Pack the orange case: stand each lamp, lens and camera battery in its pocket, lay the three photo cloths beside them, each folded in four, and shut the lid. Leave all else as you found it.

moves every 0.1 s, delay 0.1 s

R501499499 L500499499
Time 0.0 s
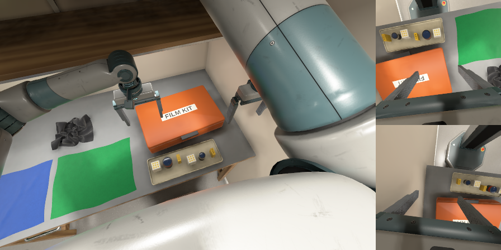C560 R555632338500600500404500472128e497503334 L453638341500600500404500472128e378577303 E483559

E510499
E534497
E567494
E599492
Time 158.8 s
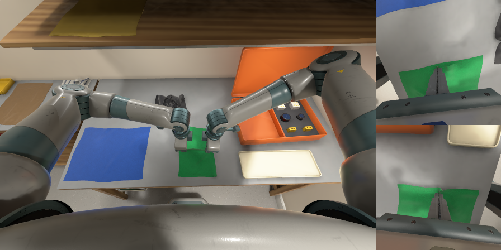C559 R523681325497600500493500400002e597570332 L493681327503600500507500600002e409593330 E500558

L505498499
L503499499
hold
hold
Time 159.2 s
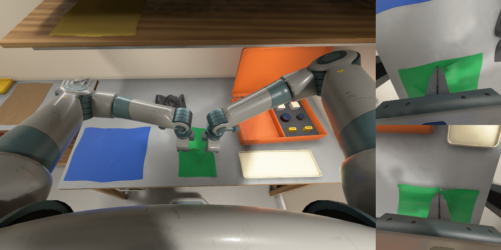C559 R523681325497600500493500400002e597570332 L495681327503600500507500600002e410593331 E500558

hold
hold
L500499499500500500514
hold
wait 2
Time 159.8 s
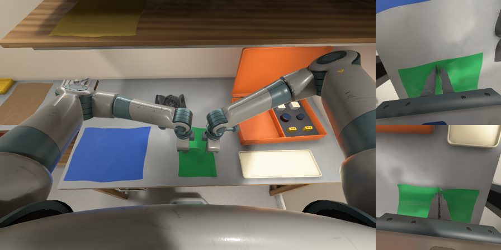C559 R523681325497600500493500400002e597570332 L495681326503600500507500600016e411593331 E500558

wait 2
L499498500500500499504
L499496500500500498515
L498495500500500496500
L497494500500500494506
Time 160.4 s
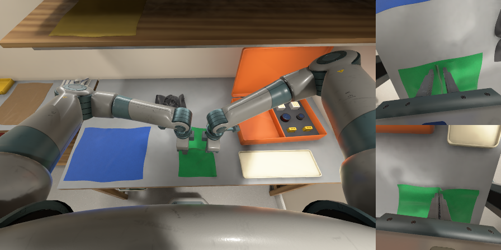C559 R523681325497600500493500400002e597570332 L495680327504600500507500600031e410593331 E500558

L495495500500500494500
L493497500500500494507
L492499500499500494500
L492500501499500494500
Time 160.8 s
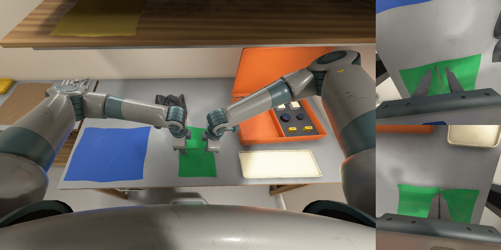C559 R523681325497600500493500400002e597570332 L494679327510599500507500600044e404593329 E500558

L494500501
L496500501500500497500
L498500500500500498500
L499500499500500499503
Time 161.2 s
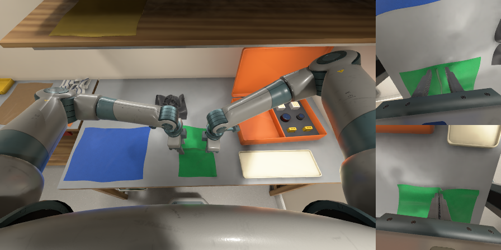C559 R523681325497600500493500400002e597570332 L491679328516599499507500600044e398593327 E500558

hold
L500499499
hold
hold
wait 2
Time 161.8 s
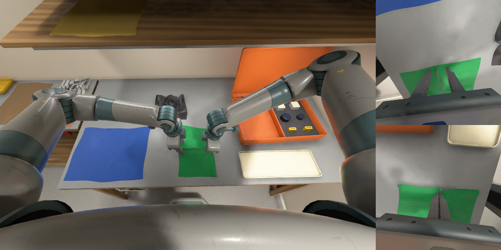C559 R523681325497600500493500400002e597570332 L491679328517599499507500600047e397593326 E500558

L499500499500500499500
L498502499500500498500
L497503499500500497500
L498505500500500497500
L499505500
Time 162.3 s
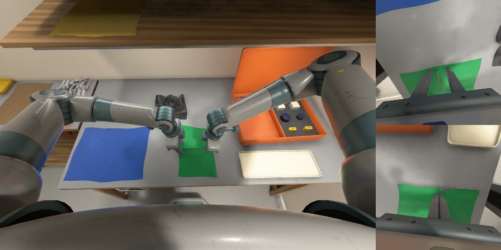C559 R523681325497600500493500400002e597570332 L490680328519598498507500600047e396593325 E500558

L499504500
hold
L500501499500500500497
hold
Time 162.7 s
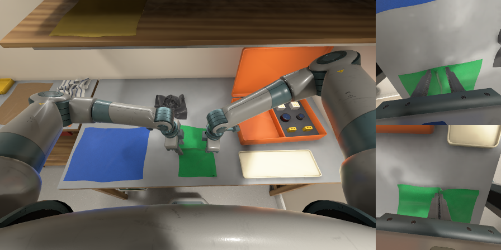C559 R523681325497600500493500400002e597570332 L490681328520598498507500600047e394594324 E500558

hold
hold
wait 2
L500501499500500500496
hold
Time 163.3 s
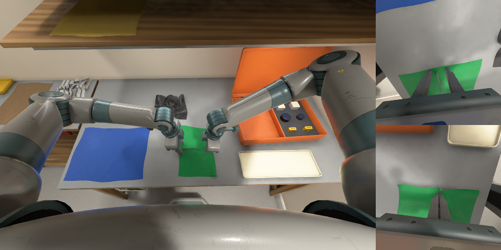C559 R523681325497600500493500400002e597570332 L490681328520598499507500600043e394594325 E500558

hold
hold
L500501499500500500494
hold
hold
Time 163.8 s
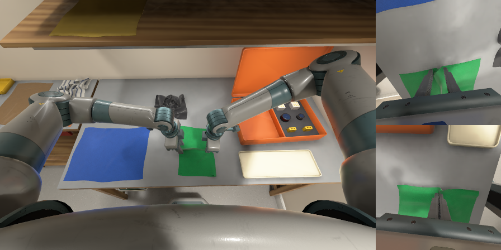C559 R523681325497600500493500400002e597570332 L490681328520598499507500600034e394594324 E500558

hold
L499501499500500500495
hold
hold
hold
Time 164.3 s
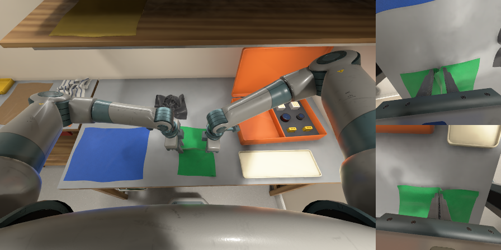C559 R523681325497600500493500400002e597570332 L490681328521598499507500600030e394594324 E500558

L500501499500500500494
hold
hold
hold
L500501499500500500495
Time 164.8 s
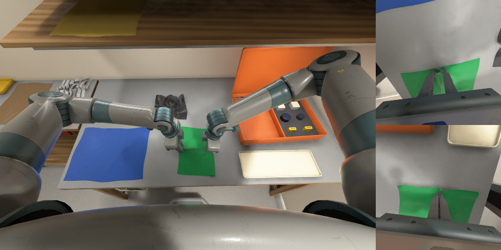C559 R523681325497600500493500400002e597570332 L490681328521598499507500600024e394594324 E500558

hold
hold
hold
L500501499500499500495
hold
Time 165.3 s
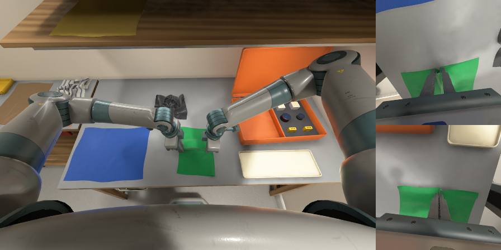C559 R523681325497600500493500400002e597570332 L490681328521598499507500600015e394594324 E500558

hold
hold
L499501499500500500495
hold
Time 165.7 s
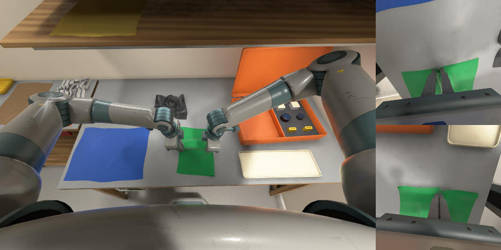C559 R523681325497600500493500400002e597570332 L490681328521598499506500600010e394594324 E500558

L499501498500500501497
hold
L500501498
hold
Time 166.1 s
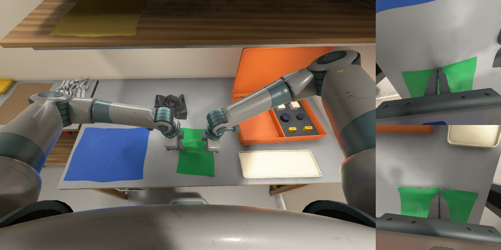C559 R523681325497600500493500400002e597570332 L490681328521598499506500600005e394594324 E500558

hold
L500501498500501500495
hold
L499501499
hold
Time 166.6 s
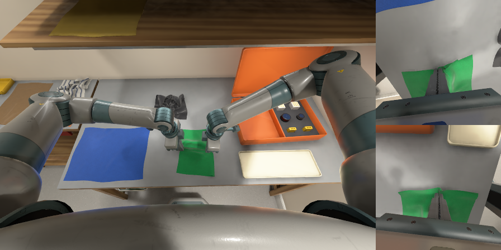C559 R523681325497600500493500400002e597570332 L490681328520598499507500600002e394594324 E500558

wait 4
R500500499 L499499499
R500498499 L499497499
R501494499 L499493499500500501500
R501489499 L499489499
R501484499 L499485498500500502500e503489507
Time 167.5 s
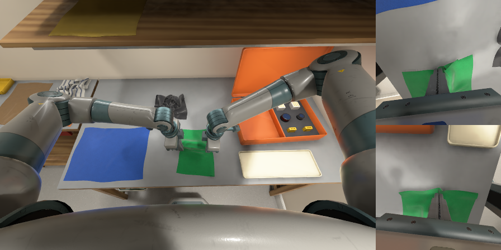C559 R523681325497600500493500400002e597569332 L490681328521598499507500600002e394594324 E500558

R501481499 L499483498500500502500
R502480500 L500481498500500502500
R502479500 L500479499500500502500
R502477501501500500500 L500477500501500502500
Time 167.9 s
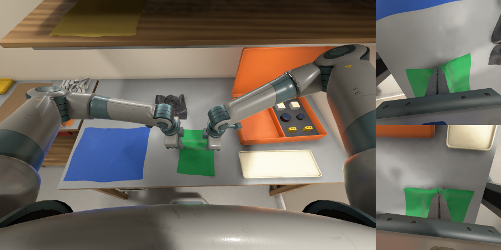C559 R523675325496600500493500400002e599565332 L490675327519598499507500600002e395590326 E500558

R502475501e502479502 L500476500501500502500
R502474501502499500500e503477502 L501474500502499502500
R503472501502499499500e504478501 L501472500502499502500
R503471502502499499500e505479500 L502470500502499503500
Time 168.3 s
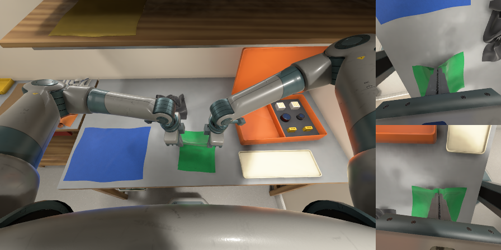C559 R524667326496600501493501400002e600558332 L490667328517599500507499600002e395586329 E500558

R503470502502499499500e504477500 L502469501503499503500
R503470503503499499500 L503470500503498502500
R503470502503498500500 L502470501503498502500
R503471502 L502471500502498502500
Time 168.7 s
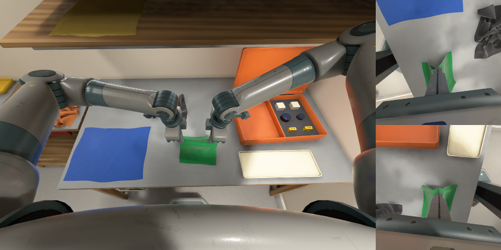C559 R525658326496600504495503400002e602551332 L491658328514599503506496600002e398580332 E500558

R503471502502498500500 L502471501502499502500
R502473502502499499500 L502473500502499502500
R502475502502499499500 L502475501502499502500
R501481501 L501481500
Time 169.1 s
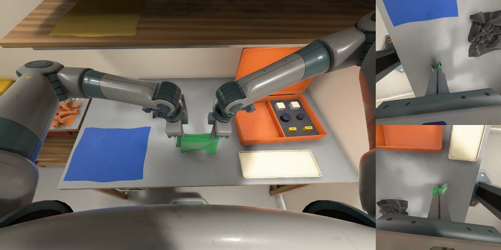C559 R526647328496600507497507400002e604544331 L492647329512599507503493600002e400574335 E500558

R501486501501499500500 L501486500501499501500
hold
L500496499
hold
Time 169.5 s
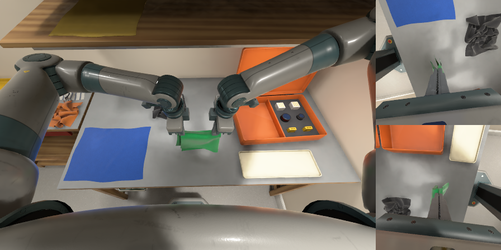C559 R526642328496600508498508400002e605540331 L492642329511599508502492600002e401571336 E500558

R500499499
hold
hold
hold
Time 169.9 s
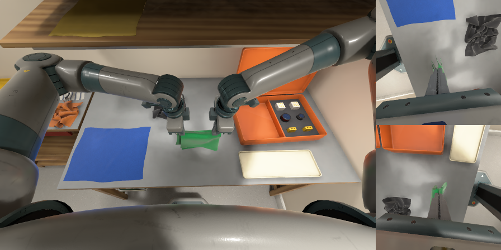C559 R526642328496600508498508400002e605540330 L492642329510599508502492600002e402571336 E500558

hold
hold
hold
hold
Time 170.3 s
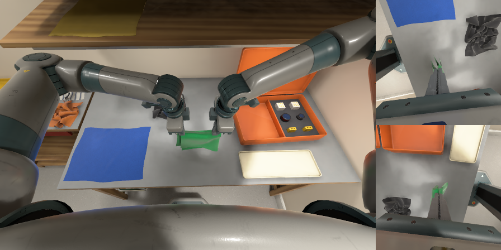C559 R526642328496600508498508400002e605540330 L492642329511599508502492600002e401571336 E500558

hold
hold
hold
hold
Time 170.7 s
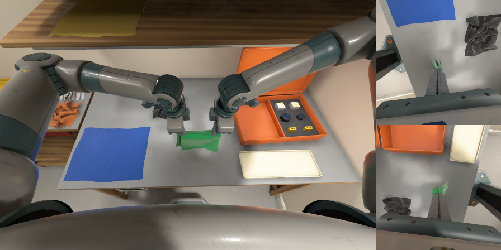C559 R526642328496600508498508400002e605540330 L492642329511599508502492600002e401571336 E500558

hold
hold
hold
hold
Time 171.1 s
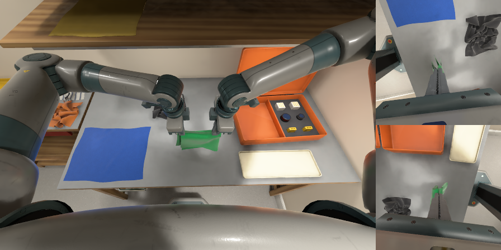C559 R526642328496600508498508400002e605540330 L492642329511599508502492600002e401571336 E500558

hold
hold
hold
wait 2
B500498500
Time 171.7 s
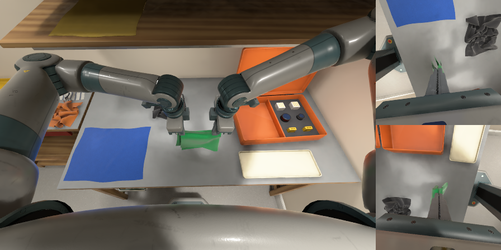C559 R526642328496600508498508400002e605540330 L492642329511599508502492600002e401571336 E500558

B500490500
B500477500
B500470500
B500474500
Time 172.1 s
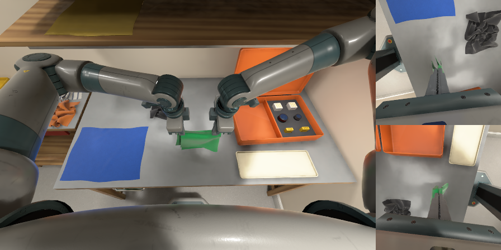C559 R527641328497600508498508400002e606540330 L493642329511599508502492600002e402571336 E500558

hold
hold
hold
hold
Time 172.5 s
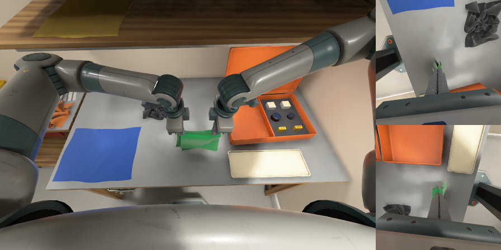C559 R525642328496600508498508400002e603540331 L491642329510599508502492600002e400571336 E500558

hold
hold
hold
hold
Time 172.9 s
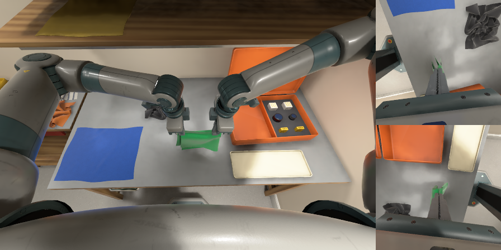C559 R526642328496600508498508400002e605540331 L492642329511599508502492600002e401571336 E500558

hold
hold
hold
hold
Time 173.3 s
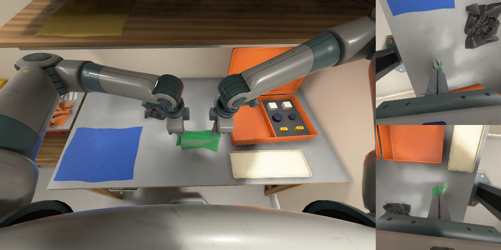C559 R526642328496600508498508400002e606540330 L492642329511599508502492600002e402571336 E500558

hold
hold
hold
hold
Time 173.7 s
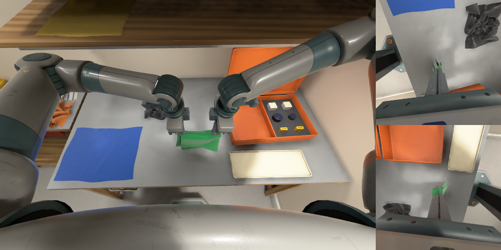C559 R526642328496600508498508400002e605540330 L492642329510599508502492600002e401571336 E500558

L500499499
R502497500501500500500 L502497500501500500500
R506494501502499500500 L506493501502499500500
R512488503504499500500 L512488502504499500500
R518483505506499500500 L518483503506498500500
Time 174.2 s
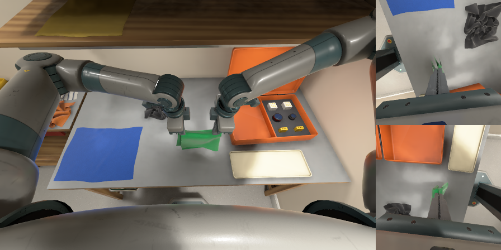C559 R527641329496600509498509400002e606539330 L493641329511599509502491600002e402571336 E500558

R522480506507498500500 L523479504507498501500
R525479508508498500500 L526478506508498501500
R529481510507498499500 L529481508507498501500
R532485512507498499500 L532485510507499500500
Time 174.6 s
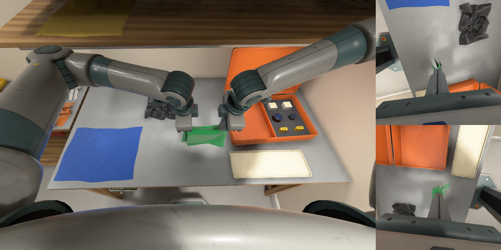C559 R534635331496599516500516401002e614535325 L500635331510598516500484599002e411567340 E500558

R535490513506499499500 L535491511507499500500
R537494514506499500500e536497470 L537494513507499500500
R539497515506499500500e538500467 L539497513506499500500
R540498515506499500500e538500465 L539498514506499500500
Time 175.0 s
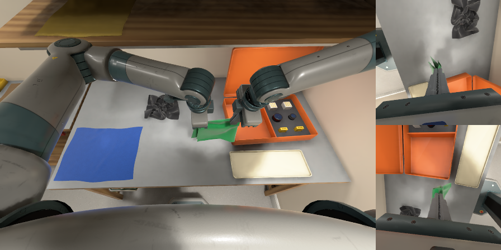C559 R545631335496597524502524403002e626532315 L512631335509597524499476597002e425565343 E500558

R540498516506499500500 L539499514506499500500
R539498516506500500500e536511462 L539498515506499499500
R539499515506500500500e535518460 L539498515506499499500
R539499515506500499500 L539498514505499499500
